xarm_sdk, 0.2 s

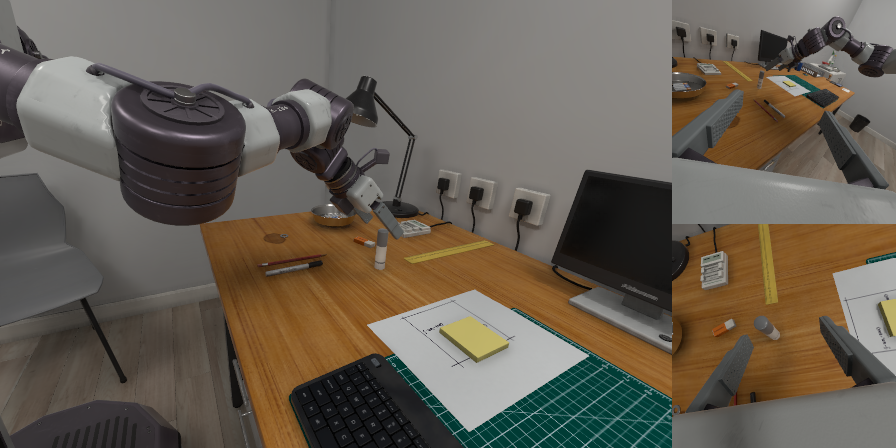R 721 -204 129, 69 4 -73, 6 -100 0, 90. L 370 145 206, 65 -76 -7, -76 -65 5, 104. Camera 346 -697 348, 45 83 -34, 89 -46 4
right.set_servo_cartesian([720.6, -204.2, 129.4, 180.0, -43.4, 3.5])
right.set_gripper_position(734)
left.set_servo_cartesian([369.8, 145.0, 205.9, 144.2, -84.8, -13.6])
left.set_gripper_position(850)

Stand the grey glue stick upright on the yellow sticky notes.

right.set_servo_cartesian([717.6, -177.9, 124.0, 180.0, -43.5, 3.8])
left.set_servo_cartesian([369.7, 144.9, 205.9, 144.8, -84.8, -14.2])
